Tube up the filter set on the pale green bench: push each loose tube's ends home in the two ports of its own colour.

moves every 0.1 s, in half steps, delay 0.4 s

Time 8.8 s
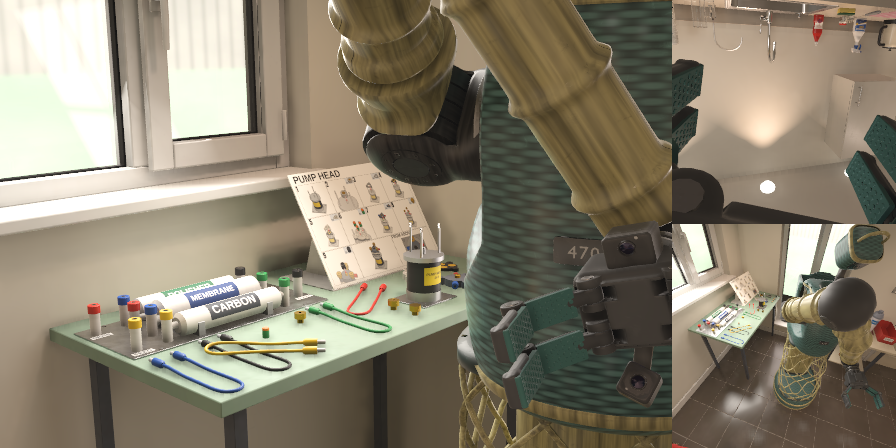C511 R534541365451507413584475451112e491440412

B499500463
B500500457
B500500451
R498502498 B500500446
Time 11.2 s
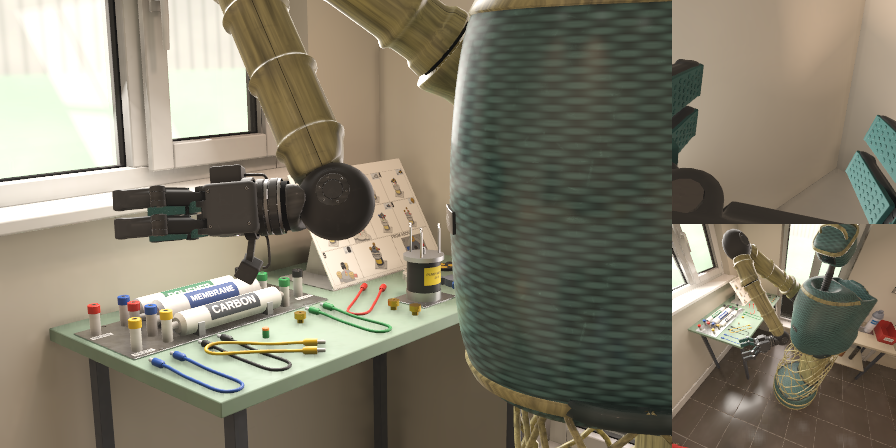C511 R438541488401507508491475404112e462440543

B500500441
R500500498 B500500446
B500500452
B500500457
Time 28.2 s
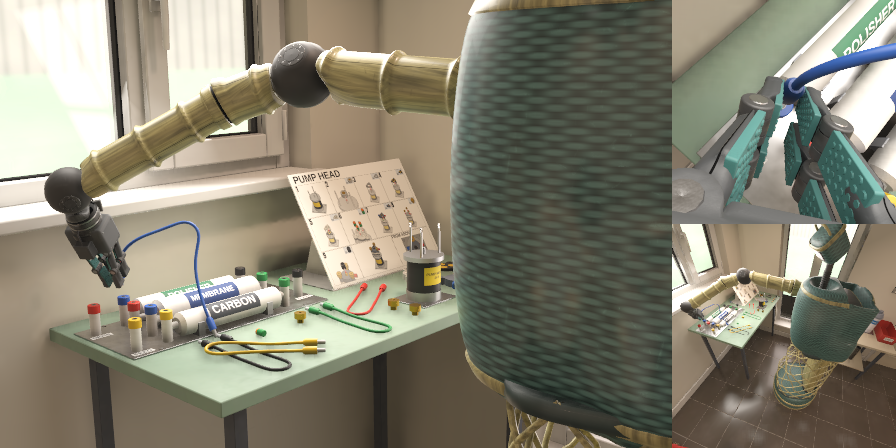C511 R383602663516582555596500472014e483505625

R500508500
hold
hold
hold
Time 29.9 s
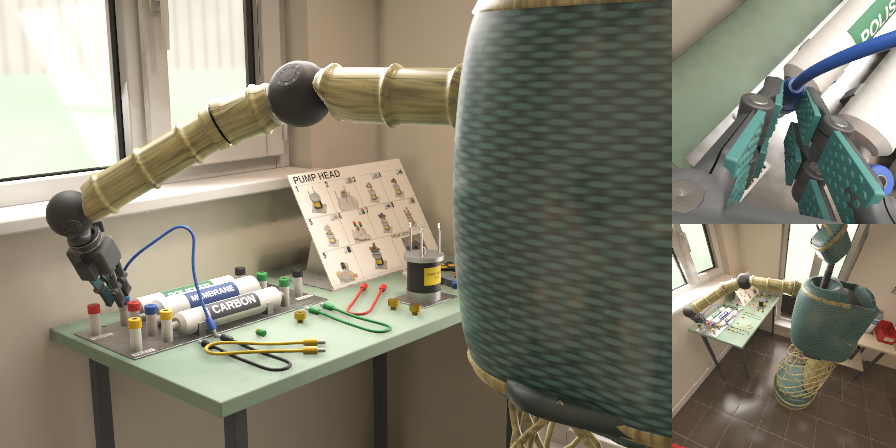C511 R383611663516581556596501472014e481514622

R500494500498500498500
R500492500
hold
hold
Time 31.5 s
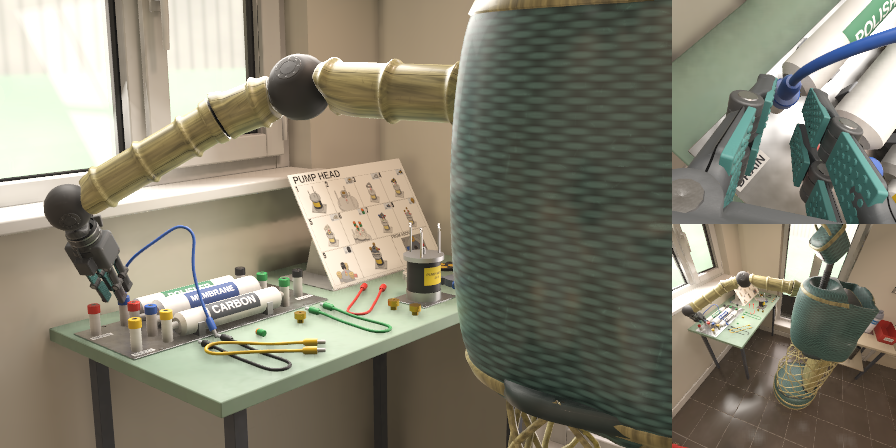C511 R383608661516582555596500472024e482509623

hold
hold
hold
R513488492500498500500
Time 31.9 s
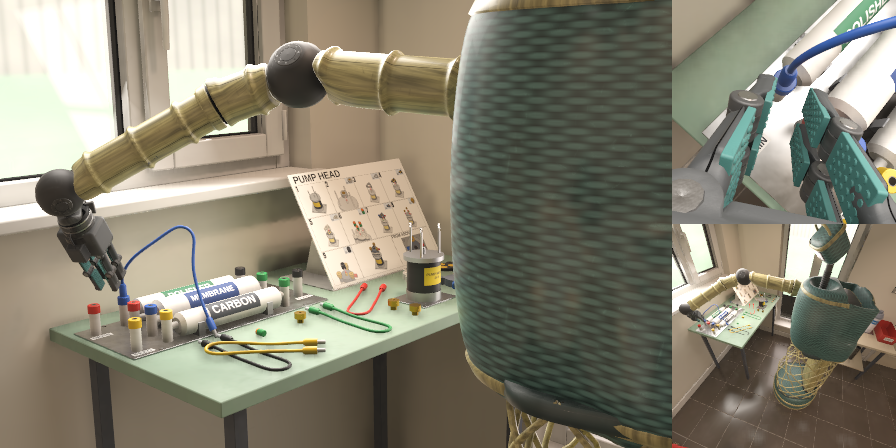C511 R382601656516582555596500472024e482504622

R530480485498494498508
R564478481482476491500
R594484478464456482500
R612490479456442481500e606430614
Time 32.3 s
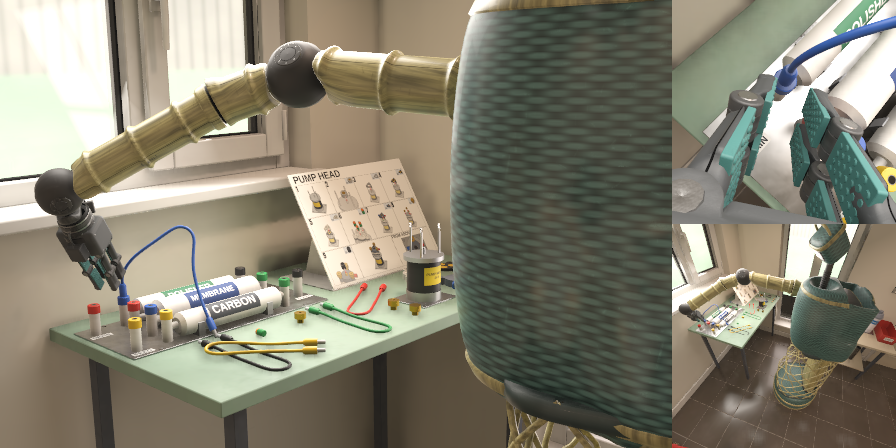C511 R382600656516582555596500472024e481504622

R618502478455436483500
R618510478455432487500
R618518480456432491500
R613528485459434495500
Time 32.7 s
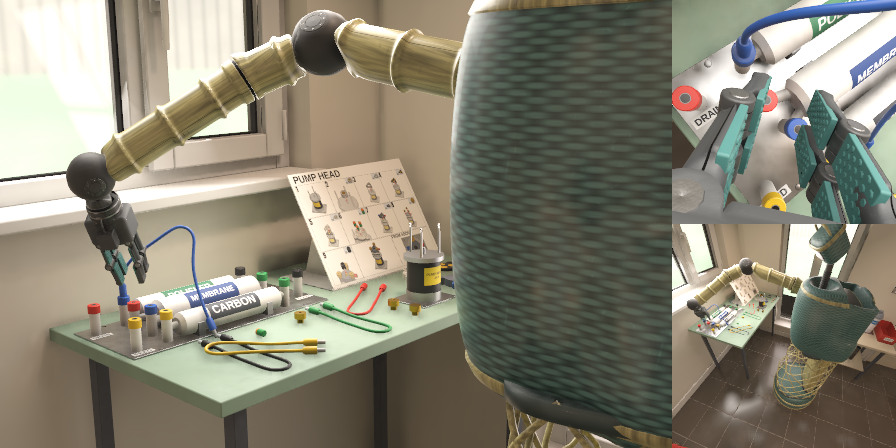C511 R397597652512589544599489497032e493491635

R601536487463440498500
R569540490478462500500
R540536495490484500500
R515522495
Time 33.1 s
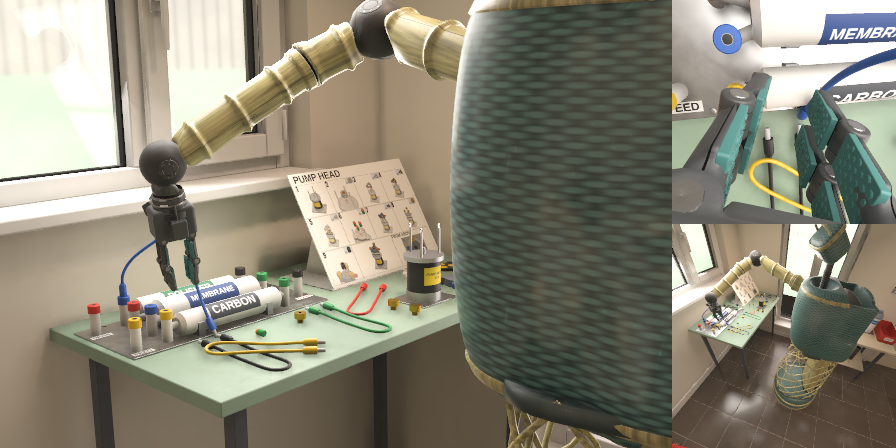C511 R423600647503598519586488549032e519484659

hold
hold
hold
R498510500
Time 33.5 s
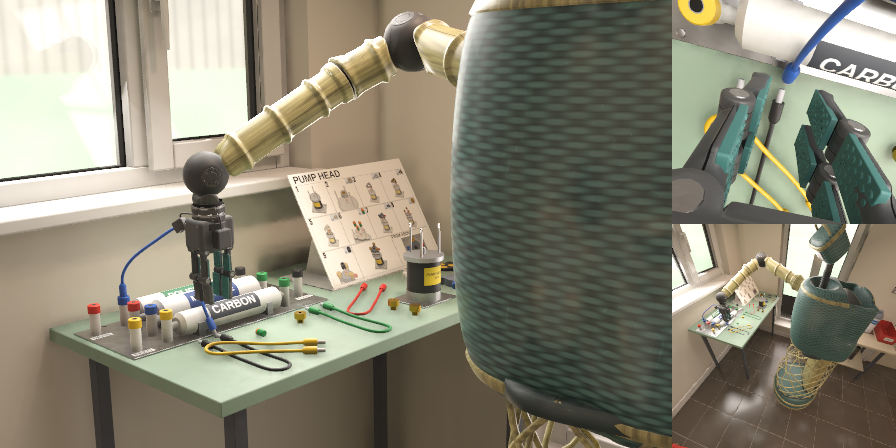C511 R436608645500600505572497569032e536490671

R498522502498498500500
R499538504498500502500
R501550506498500502500
R501548506
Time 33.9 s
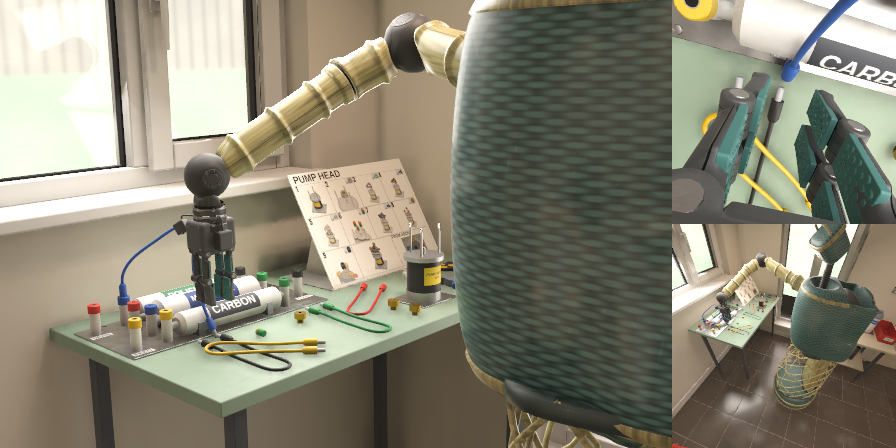C511 R436608645500600505572497569032e536491671

R498536502
R500520500
R500510500
hold
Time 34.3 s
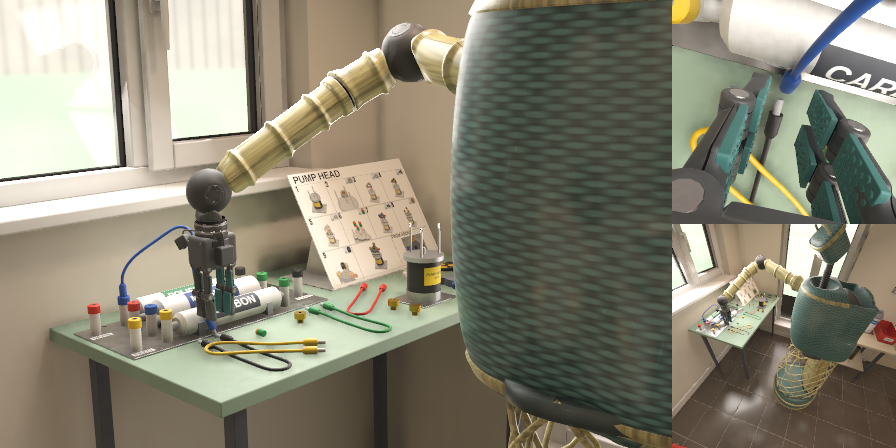C511 R436617646499600504572498570032e535496672

R500502498
R500500498500500500468
hold
hold
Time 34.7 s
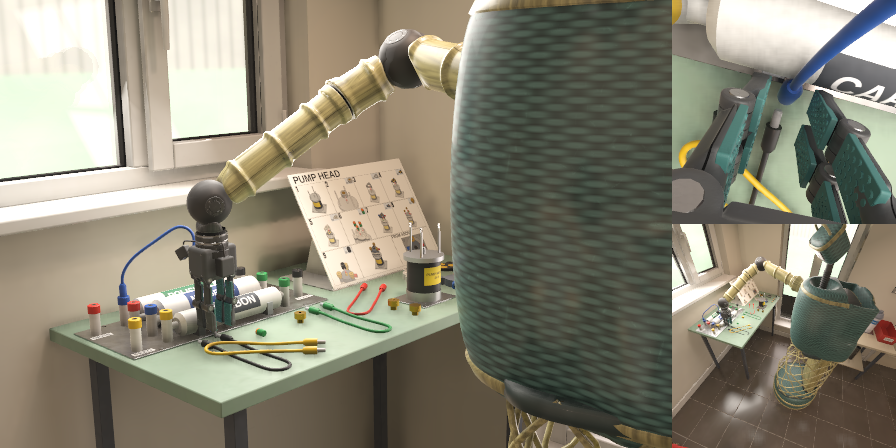C511 R436621647499600504571498570032e533499671

hold
hold
hold
R500490500
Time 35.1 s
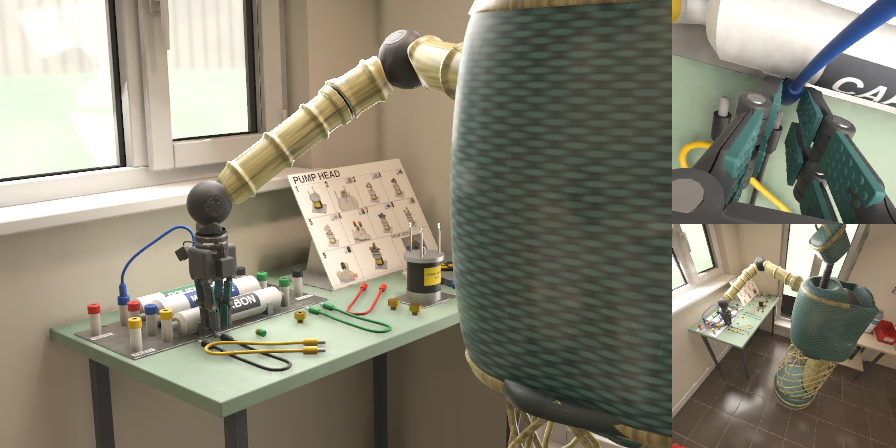C511 R436621647499600504571498570014e533499671

R502478498
R500462488500502500500
R496448474502506502500
R478442453516524499500
R459444438528546499500
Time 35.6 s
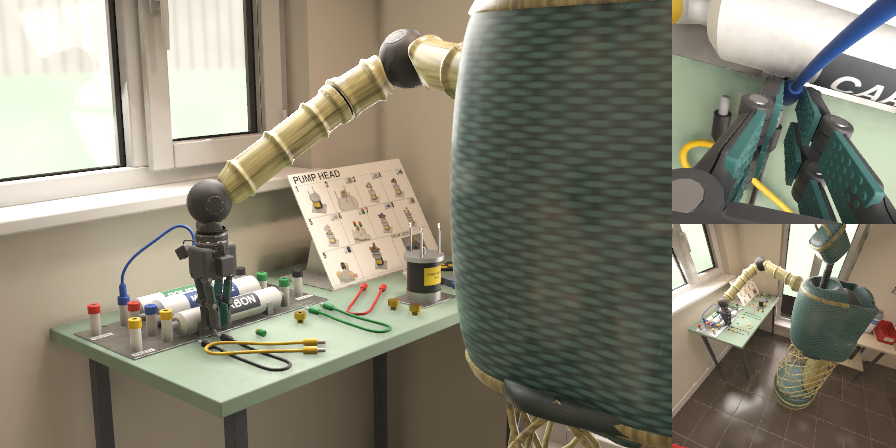C511 R436620647499600504571498570013e533499671

R436448444537556502500
R419450465542560507500
R407456489543560513500
R404468510543558517500
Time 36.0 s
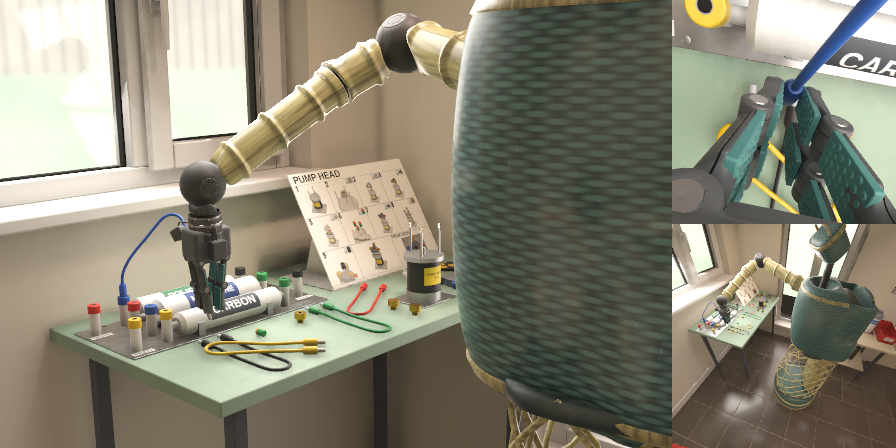C511 R433609640499599511580494560013e531491669

R412486533542554519500
R429502550538546520500
R458510550523526514500
R482512539509508507500
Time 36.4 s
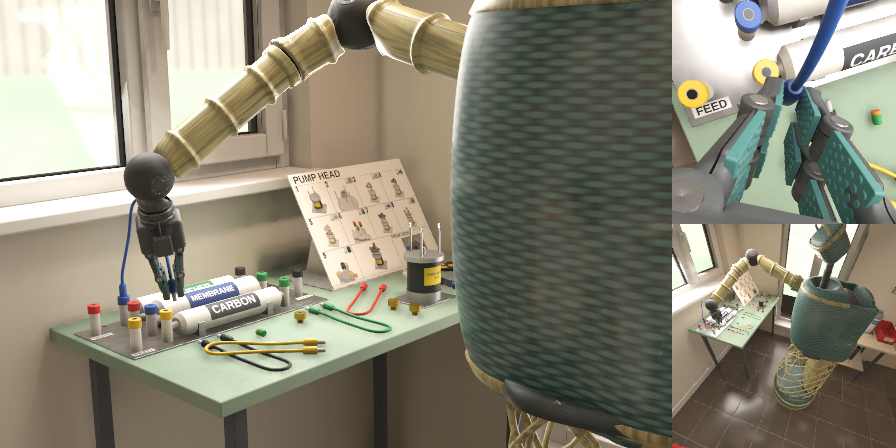C511 R415599634504592539598489516013e509480648

R498508523
hold
R500500500500500500500
hold
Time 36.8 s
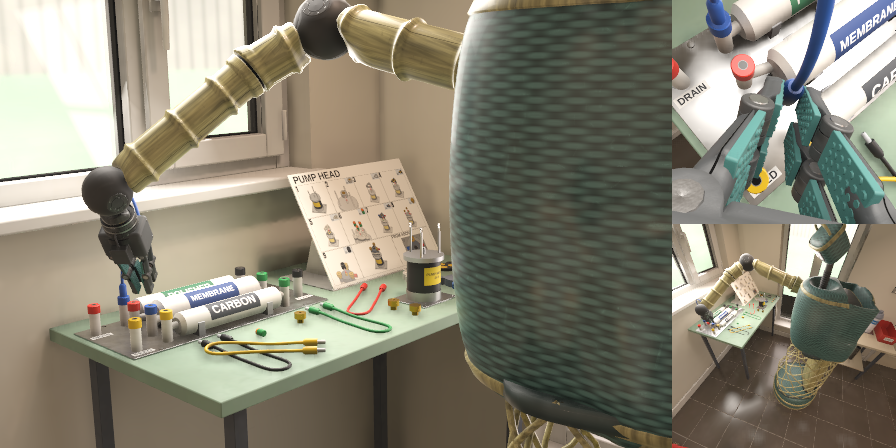C511 R402599643508582556599500486013e494484634

hold
R500500500
hold
R500500500
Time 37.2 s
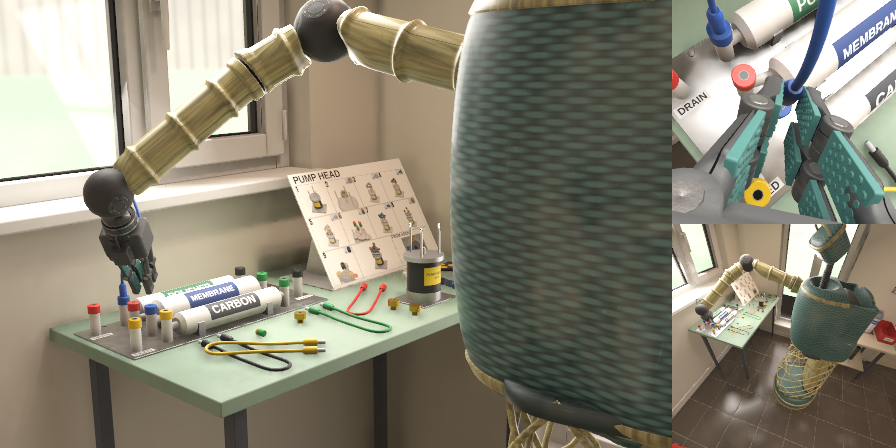C511 R402600645508582557599500487013e494485634

hold
hold
hold
hold
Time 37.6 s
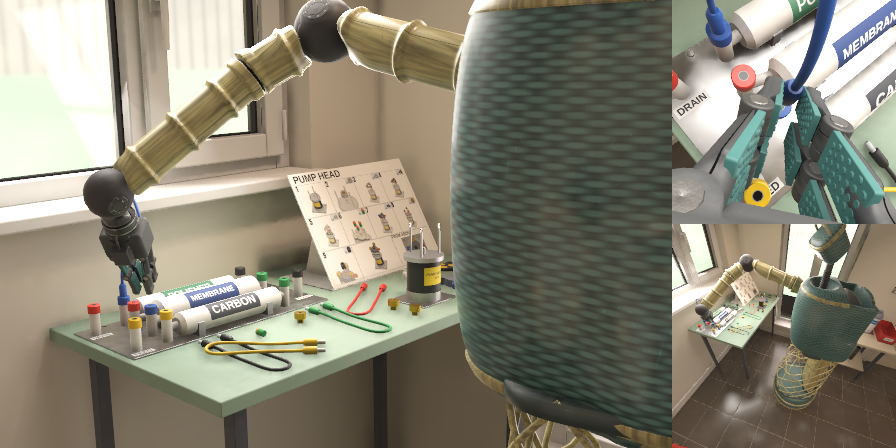C511 R402600645508582556599500487013e494485634

R500504500
R502512500
R502522498
R500526498
R500526498502500500500
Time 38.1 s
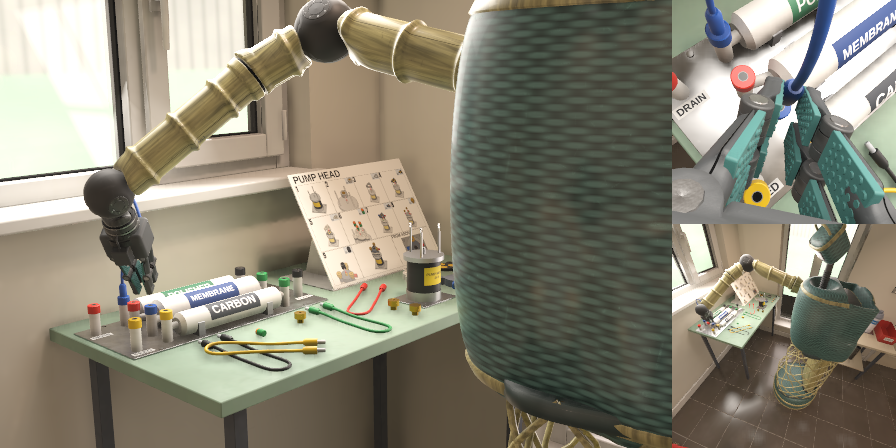C511 R402600645508582556599500487013e494485634

R500520500
R500514500
R500508498
hold
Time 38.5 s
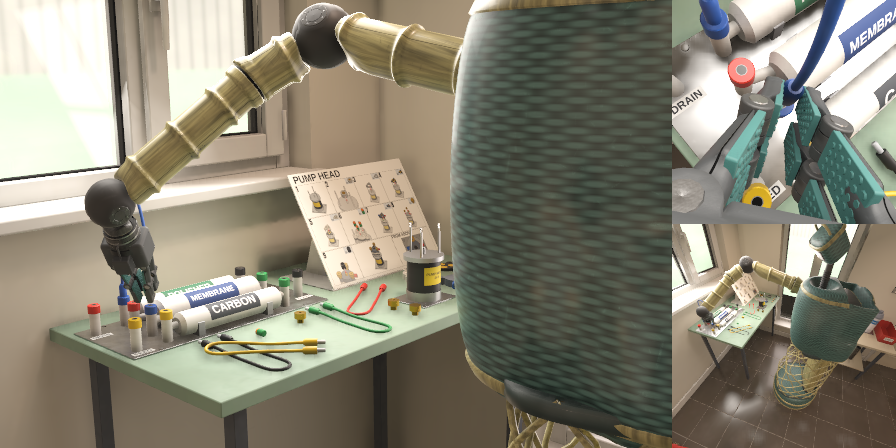C511 R402605645508582556599500486013e493488634

hold
R500504500
R500508500
R500516500498500500500
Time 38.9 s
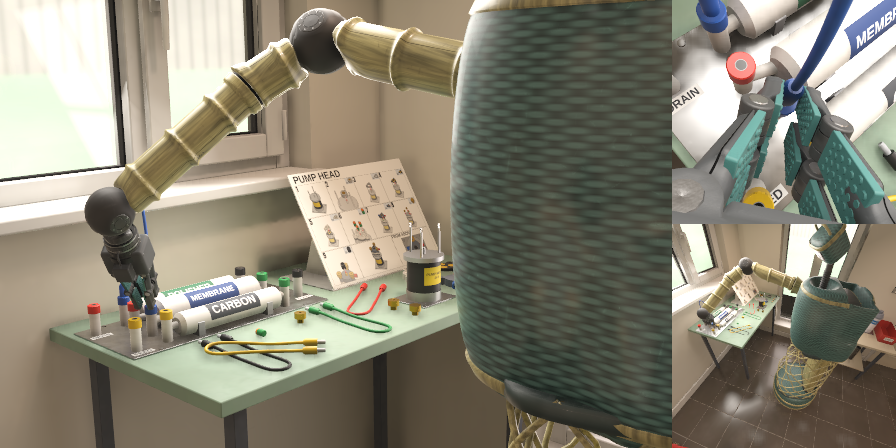C511 R402608645508582557599500486013e492490633

R500524500
R502530500
R500530500496500501500
R500538502
R500544502492500499500
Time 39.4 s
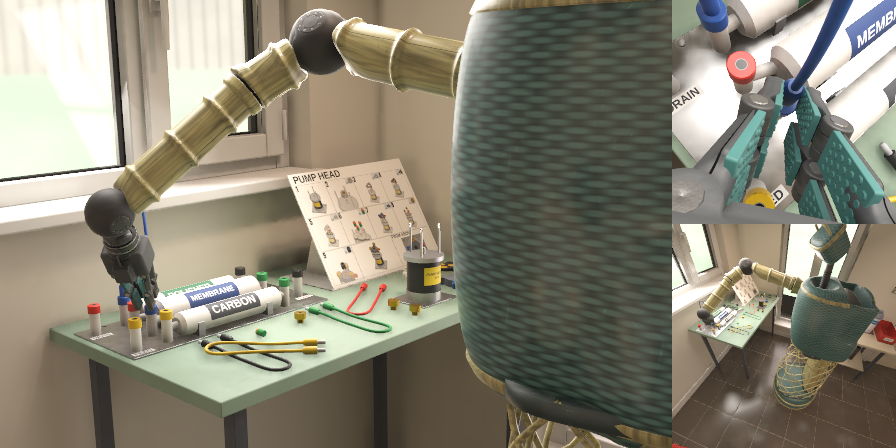C511 R402608645508581558599500486013e491491633

R502544502490500500500
R502538502
R502538502490498500500
hold
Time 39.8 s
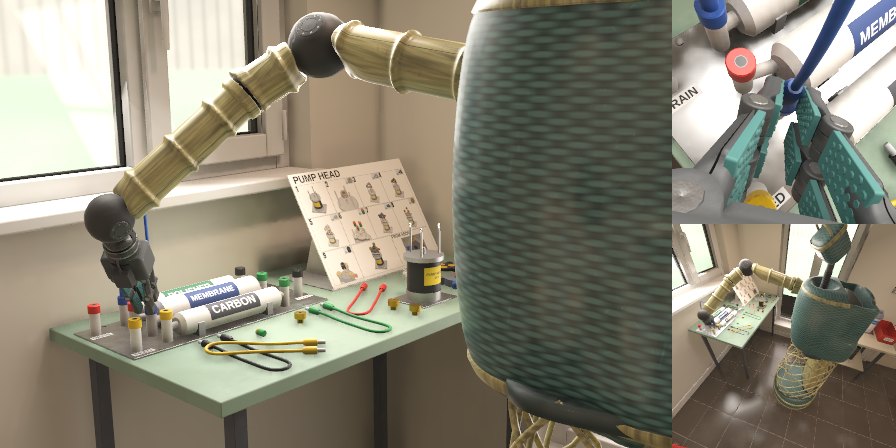C511 R402610645508580559599501486013e490493632

R502528502
R502516502492498499500
R502504502496498499500
R502494500
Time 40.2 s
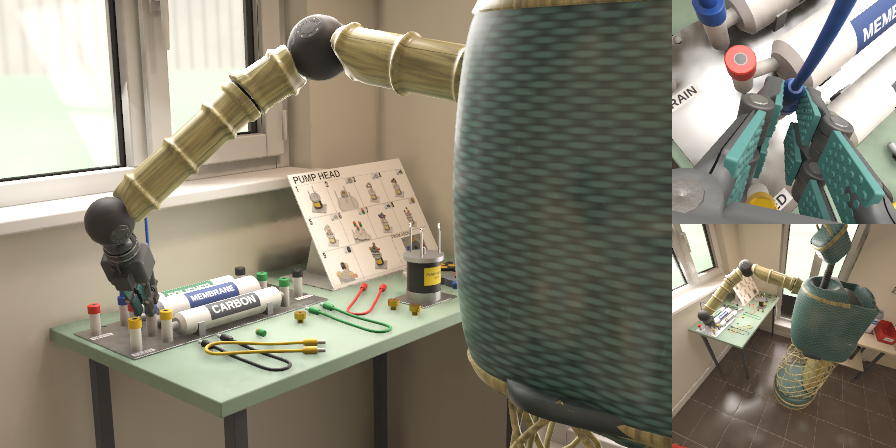C511 R402611645508580559599501486013e490494632

R500492500498500498500
hold
hold
R500492500502500500510
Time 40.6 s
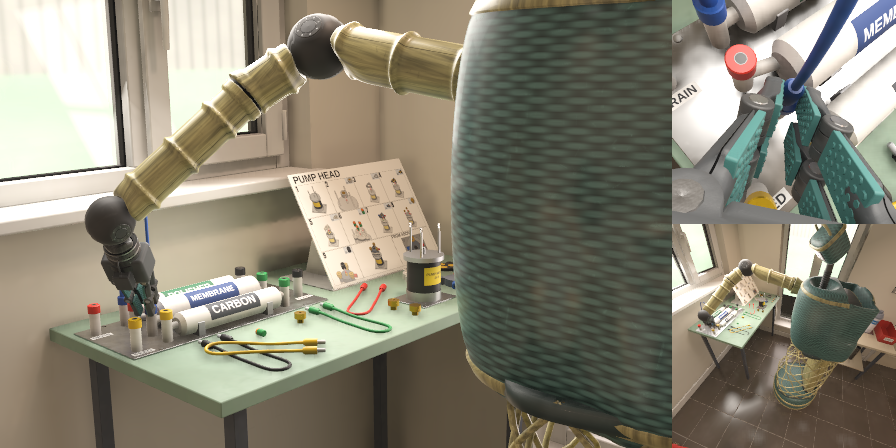C511 R402611645508581558599501486013e491492633

hold
hold
hold
R501498496
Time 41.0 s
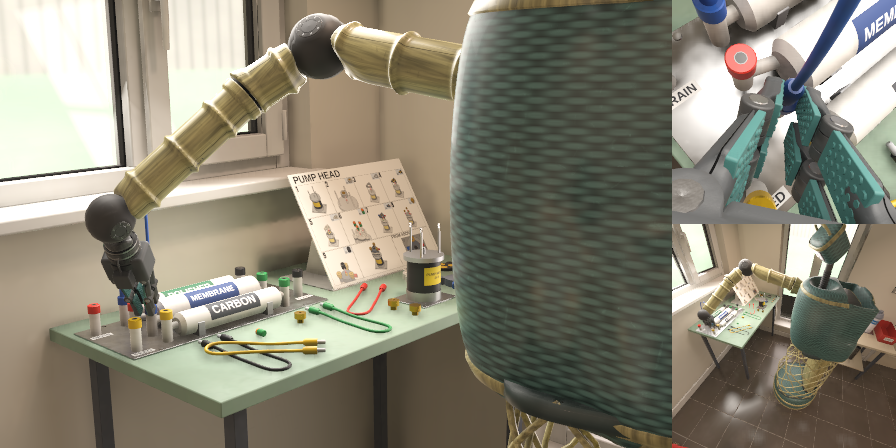C511 R402611645508582557599500486013e491492633

R500490490
R499474480
R495460470
R495458470
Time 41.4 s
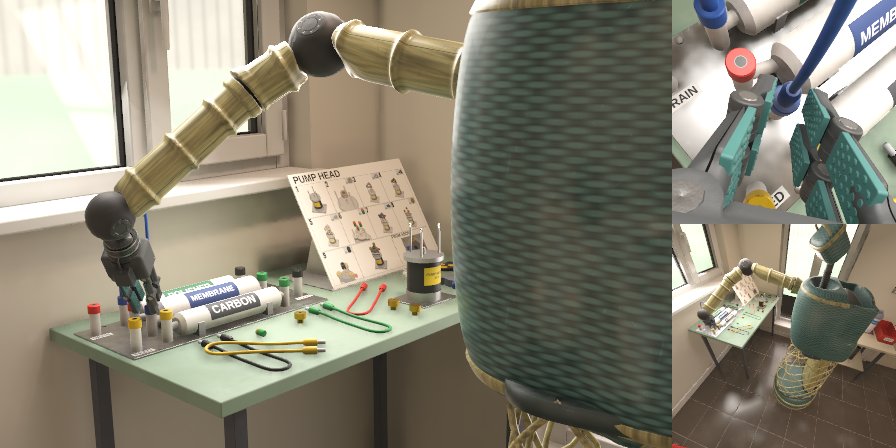C511 R402610645508581557599500486024e491492633

R496470478
R500484488
hold
R500498498
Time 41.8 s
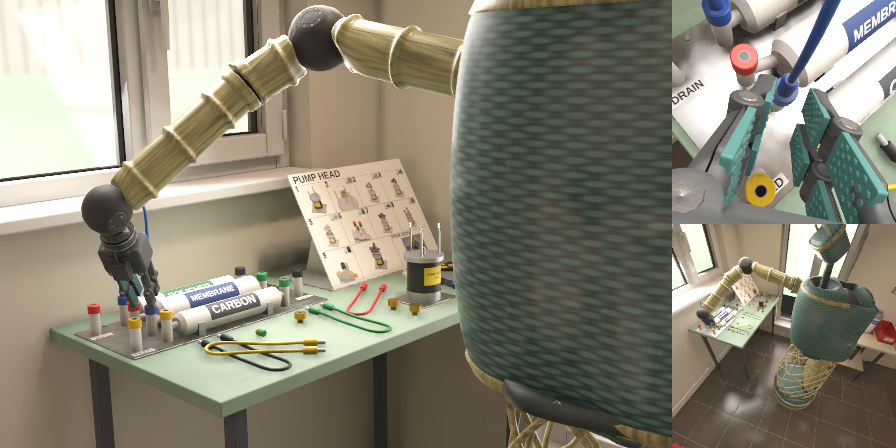C511 R401605641508581558599500486024e491488632

hold
R500500500
R499494494
R497478484
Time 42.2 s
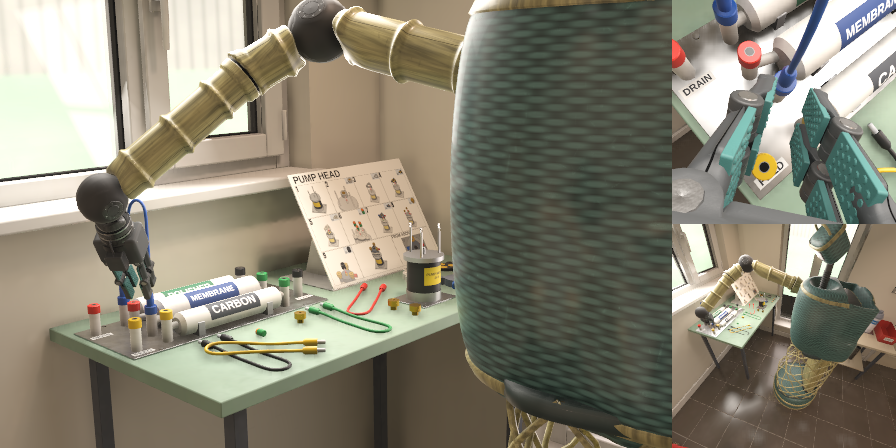C511 R401600638508581558599500486024e491485631

R497454468
R493428448
R499412447
R516412463
